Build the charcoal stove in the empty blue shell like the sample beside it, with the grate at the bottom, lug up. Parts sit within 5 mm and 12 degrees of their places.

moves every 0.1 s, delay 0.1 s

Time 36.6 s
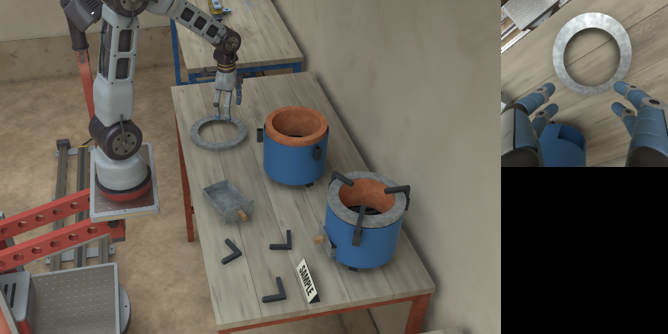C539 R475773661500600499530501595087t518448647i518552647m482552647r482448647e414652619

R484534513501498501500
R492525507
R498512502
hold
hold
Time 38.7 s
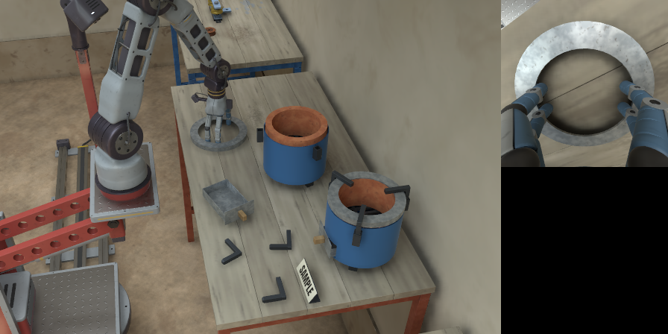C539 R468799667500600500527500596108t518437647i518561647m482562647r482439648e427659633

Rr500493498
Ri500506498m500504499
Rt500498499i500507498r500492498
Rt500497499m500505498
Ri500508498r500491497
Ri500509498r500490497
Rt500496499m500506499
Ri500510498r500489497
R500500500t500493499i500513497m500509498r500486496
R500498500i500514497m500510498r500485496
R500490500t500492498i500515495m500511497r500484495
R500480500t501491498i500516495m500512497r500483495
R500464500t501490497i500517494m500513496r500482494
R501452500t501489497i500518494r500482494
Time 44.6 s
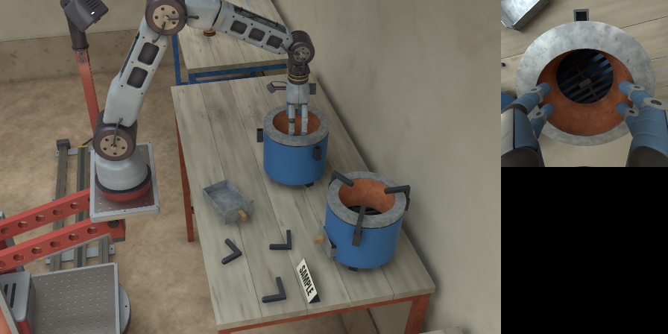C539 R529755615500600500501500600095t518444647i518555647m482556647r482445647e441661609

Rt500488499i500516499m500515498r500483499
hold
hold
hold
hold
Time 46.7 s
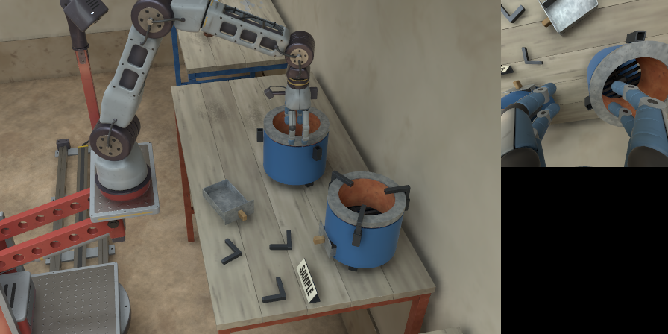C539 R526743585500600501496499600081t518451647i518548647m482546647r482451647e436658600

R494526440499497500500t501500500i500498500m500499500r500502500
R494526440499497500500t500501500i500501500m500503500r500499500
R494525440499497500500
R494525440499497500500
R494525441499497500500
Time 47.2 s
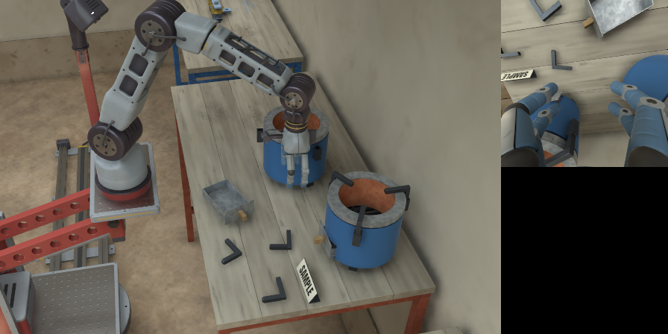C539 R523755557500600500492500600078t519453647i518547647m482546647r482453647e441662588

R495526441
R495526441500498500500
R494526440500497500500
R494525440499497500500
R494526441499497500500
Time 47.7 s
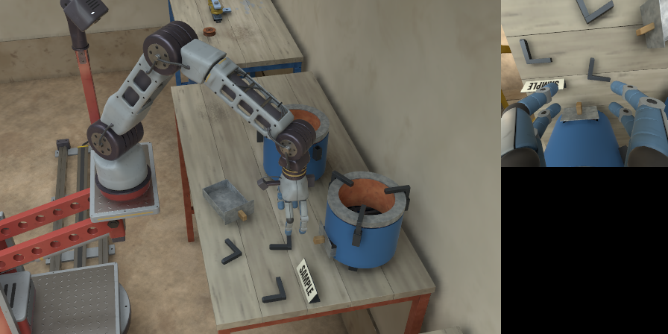C539 R520770524500600501486499599078t518453647i518547647m482547647r482452647e447670573

R495528442
R495529447500498500500
R496528456499498500500
R497524470499498499500
R498519483
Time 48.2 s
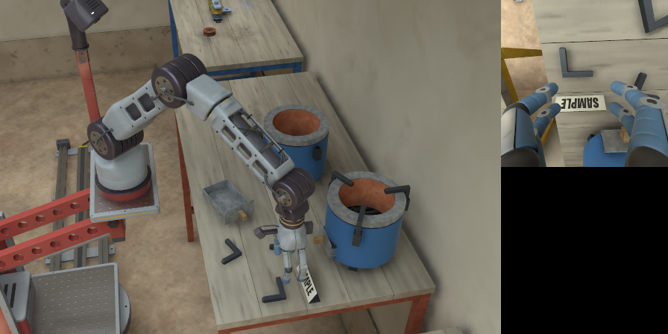C539 R517784497499600500482500598078t518453647i518547647m482547647r482452647e453682555

R499510493
hold
R500500500
hold
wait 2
R500507501
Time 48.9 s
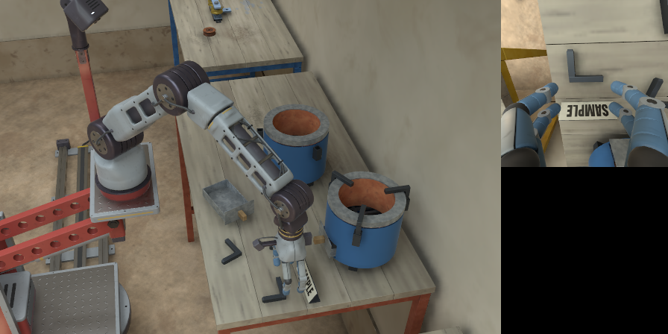C539 R517788494500600500482500598078t518453647i518547647m482547647r482452647e454686552

R500515502
R500523502
R500524501
R500521501
R500513501
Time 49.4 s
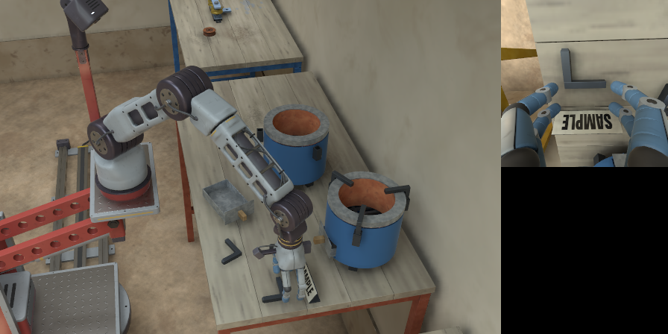C539 R517797495500600500482500598078t518453647i518547647m482547647r482452647e456688551

R500506500
hold
hold
Rt500503500i500497500m500497500r500503500
Rt500507500i500493500m500493500r500506500
Rt500509500i500490500m500490500r500509500
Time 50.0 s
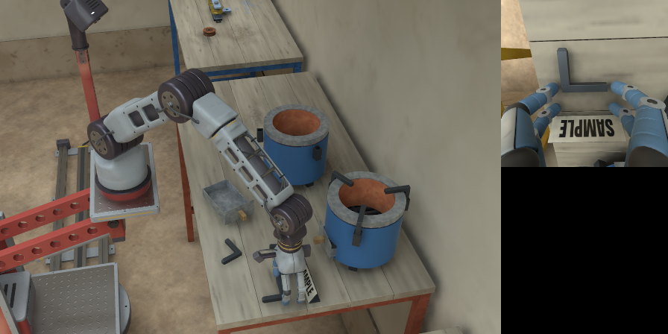C539 R517799495500600500482500598078t518454647i518548647m482547647r482453647e457690550

Rt500510500i500488500m500489500r500511500
Ri500488500m500488500r500512500
Rt500498500i500501500m500495500r500511500
Rm500495500r500505500
Rt500501500i500499500m500499500r500501500
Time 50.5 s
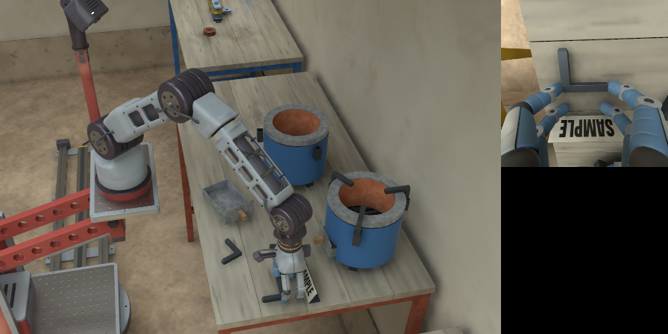C539 R517799495500600500482500598066t518460647i518542647m482532647r482468647e457690550

Rt500509499i500489499m500490498r500509498
Rt500516497i500479497m500481495r500519495
Rt500520496i500471494m500476492r500524492
R500501500t500518496m500483494r500517494
Rt500521495i500468493m500489496r500511496
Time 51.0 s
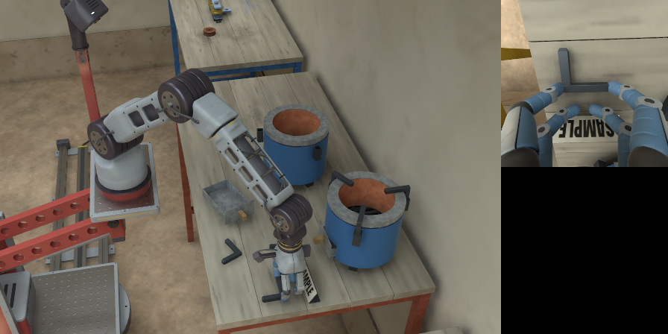C539 R517799495500600500482500598062t518463646i518541646m482511641r482489641e457690550

Rm500496499r500505499
Rm500498500
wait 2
R500490500
R501479503500502500500
R503466512500508498500
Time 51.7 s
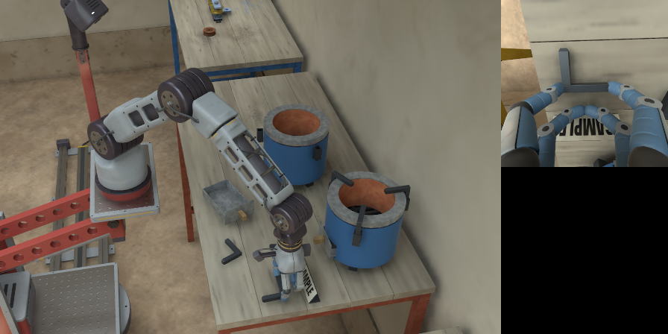C539 R517797495500600500482500598062t518463646i518541646m482507640r482493640e456689550

R506461523500516496500
R509459538500526494500
R512463549499533493500
R515467557498538492500
R515471559498540492500
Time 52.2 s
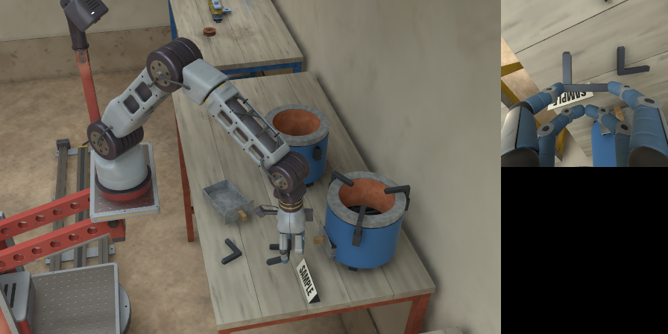C539 R521780509508600498516501599062t518463646i518541646m482507640r482493640e450676563

R515474559497540492500
R514475557496538493500
R514475556495537494500
R514476554495536494500
R515477554494537495500
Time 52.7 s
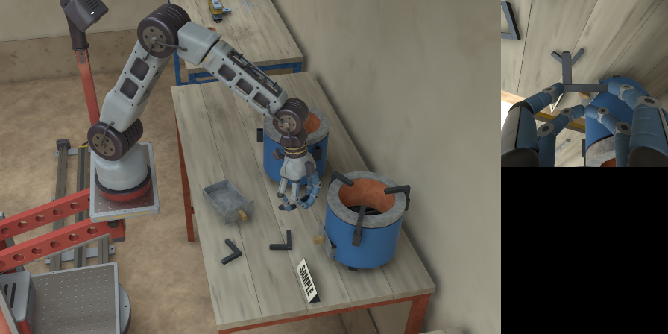C539 R529766538514597483574501567062t518463646i518541646m482507640r482493640e443664584

R515480555494538496500
R515488552494535497500
R512499543494529499500
R509510530496521500500
R505517516498512500500
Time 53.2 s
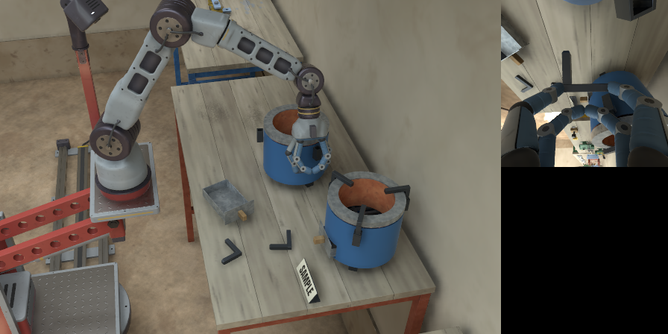C539 R536759564504593465599500513062t518463646i518541646m482507640r482493640e447664598

R501516506500505499500
R500509502
hold
R500499500500500500500
R500499500
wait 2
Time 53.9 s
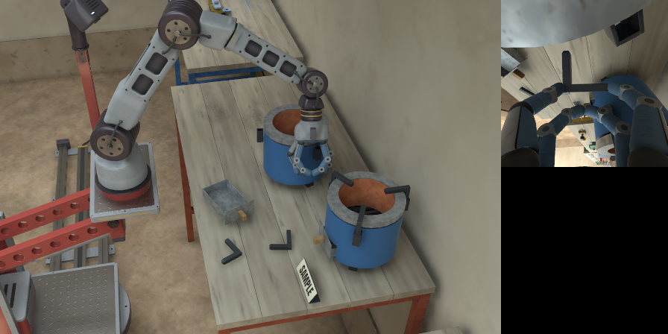C539 R537764568501593463600500501062t518463646i518541646m482507640r482493640e451666600

R499497508
R499494516501500500500
R499487518506500500500
R499482514512501501500
R499478511518501501500
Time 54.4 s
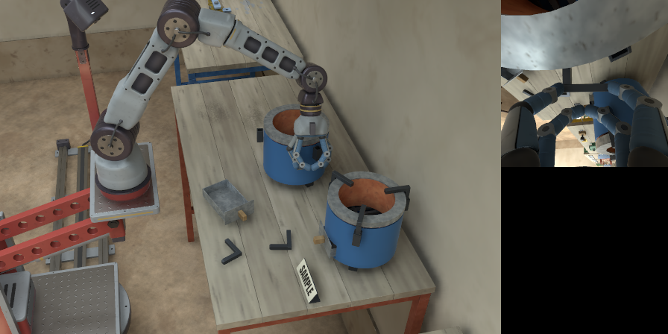C539 R537762573501594465600500502062t518463646i518541646m482507640r482493640e450665601

R500479510522500501500
R500480510524500500500
R500484512525500500500
R500489512525500501500
R500493510522500501500
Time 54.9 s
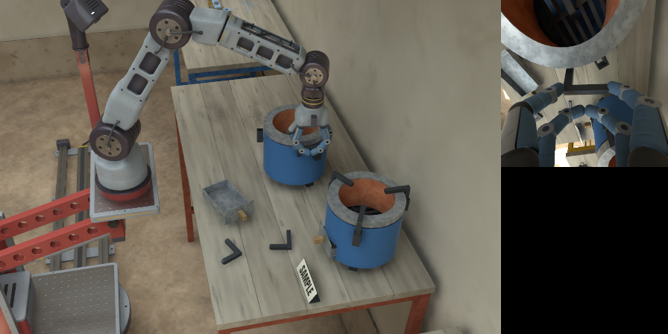C539 R536752580500600502600500501062t518463646i518541646m482507640r482493640e447664596

R500496506513500500500
R500494503503500500500
R500491500491500500500
R500486499482500500500
R500480499476500500500
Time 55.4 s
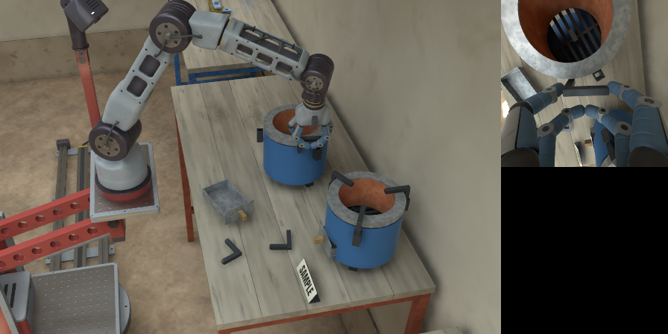C539 R536749583500599517600500501062t518463646i518541646m482507640r482493640e448665593

R500477499475500500500
R500473499480500499500
R498472502487500499500
R490478511493500500500
R479485524496501500500
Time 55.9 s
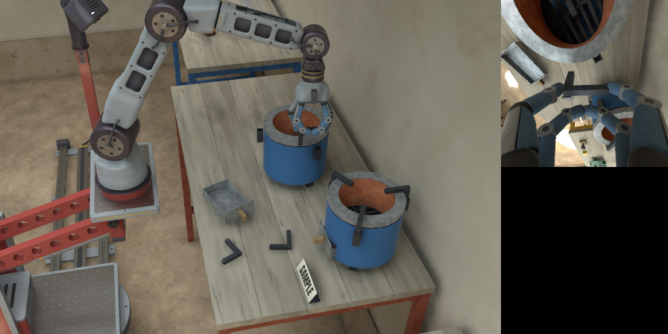C539 R536738582500599483600500501062t518463646i518541646m482507640r482493640e443662601

R468489536497501500500
R461492544497501500500
R457494547497500500500
R458496546497500500500
R464500539
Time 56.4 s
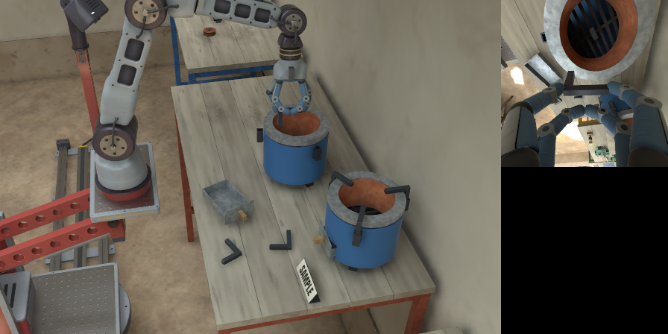C539 R520731600501597475600499500062t518463646i518541646m482507640r482493640e427655608

R472505531499501501500
R484515518
R494523507
R500526501
R500521500500500500500
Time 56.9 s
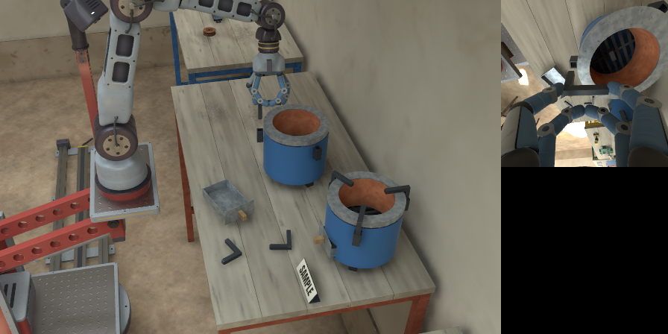C539 R508736613500596472600500499062t518463646i518541646m482507640r482493640e419653611

R500513500
hold
hold
hold
hold
R500501500499500501500
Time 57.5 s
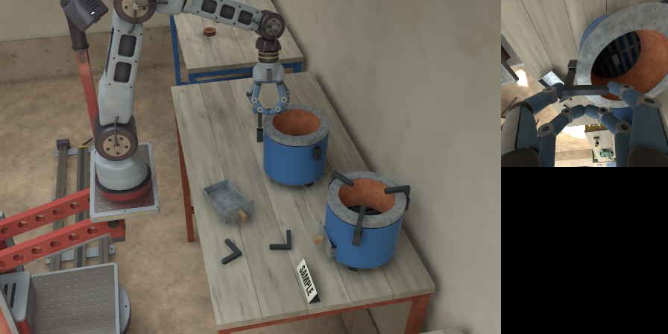C539 R508742613500596472600500499062t518463646i518541646m482507640r482493640e421653611

R501503499498499501500
R501505500
R500507500
R500509500
R500510500
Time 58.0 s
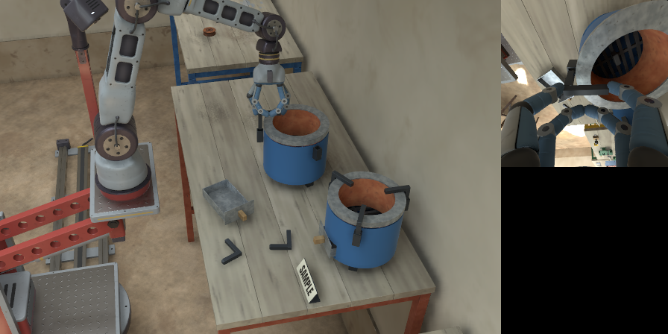C539 R508744612500596471600501500062t518463646i518541646m482507640r482493640e422654611

R500510500
R500511500
R500509500
R500507500
R500504500
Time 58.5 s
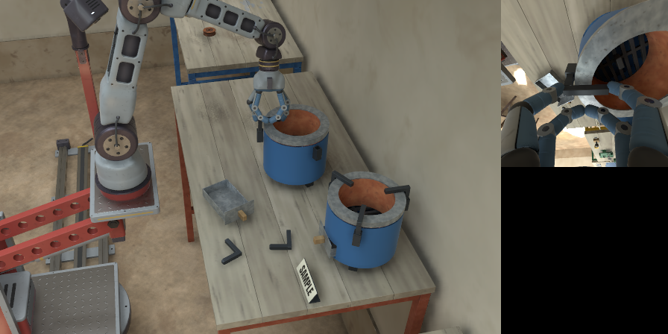C539 R508750612499596471600501500062t518463646i518541646m482507640r482493640e424654612

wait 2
Rt500516497i500476496r500502499
Rt500505500i500492500m500499500r500501500
Rt500499500i500500501m500501500r500499500
Ri500501500
Rm500501500r500499500
Rt500499500i500500499m500501500r500499500
Rt500497500i500502500m500503501r500497501
Rt500493500i500506500m500512503r500488503
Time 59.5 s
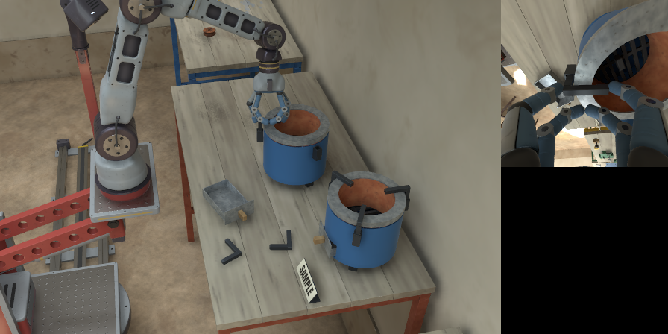C539 R508751612500596471600501500067t518461647i518544646m482508640r482492640e424654612

Rt500491500i500509500m500522505r500478505
Rt500490500i500511500m500529505r500472505
Rm500527503r500473503
Rt500498500i500503500m500518501r500481501
Rt500501500
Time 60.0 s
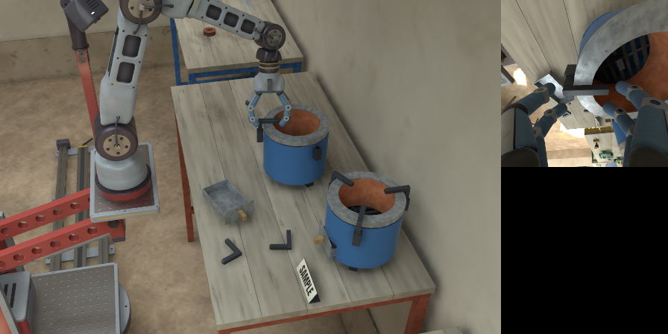C539 R508751612499596471600501500091t518448647i518556647m482541647r482460647e424654612

Rt500502500i500498500m500504500
Rt500503500i500497500
Ri500497500
Rt500502500i500497500m500501500
Ri500497500
Ri500497500
R500498500i500497500
R500489500i500497500
